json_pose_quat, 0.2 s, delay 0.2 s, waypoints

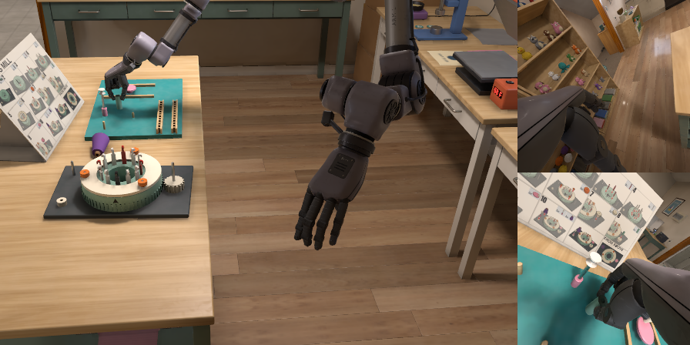R 173 -687 69, 0 0 -100, 42 -91 0, 6, tips 15 32 124, 22 61 126, 5 44 67, -11 40 59, -27 38 54. L 592 425 327, 0 0 -100, -100 0 0, 96, tips 15 12 123, 26 -105 124, 5 -106 125, -16 -106 122, -40 -102 103. Base. Camera 1295 816 947, -66 -51 -55, -62 78 3
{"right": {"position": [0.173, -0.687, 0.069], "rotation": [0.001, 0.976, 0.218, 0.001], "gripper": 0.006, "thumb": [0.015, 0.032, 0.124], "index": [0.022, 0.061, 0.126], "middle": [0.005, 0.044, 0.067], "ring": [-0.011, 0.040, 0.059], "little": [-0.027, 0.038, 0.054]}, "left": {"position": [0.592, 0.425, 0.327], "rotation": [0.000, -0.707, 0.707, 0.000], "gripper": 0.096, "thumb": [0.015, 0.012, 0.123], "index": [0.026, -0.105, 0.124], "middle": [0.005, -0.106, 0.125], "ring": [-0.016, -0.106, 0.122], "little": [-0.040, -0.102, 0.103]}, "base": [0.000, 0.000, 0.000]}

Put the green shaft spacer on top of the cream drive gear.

{"right": {"position": [0.186, -0.657, 0.119], "rotation": [0.001, 0.962, 0.272, 0.001], "gripper": 0.000, "thumb": [0.016, 0.038, 0.123], "index": [0.022, 0.056, 0.124], "ring": [-0.011, 0.041, 0.059], "little": [-0.027, 0.039, 0.053]}, "left": {"position": [0.592, 0.424, 0.327]}}
